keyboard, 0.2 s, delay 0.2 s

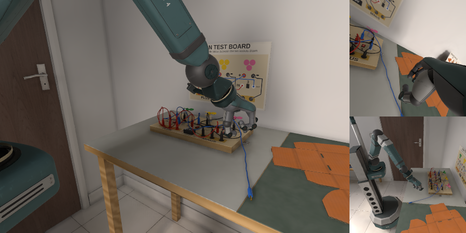R 177 242 556, 8 99 9, 93 -11 35, 11, tips 17 29 107, 17 66 108, 6 44 75. Base. Camera 364, -1 31 95, 100 3 0

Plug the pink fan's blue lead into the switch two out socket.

> d1 f3 s27 i3 e7 j2 x1
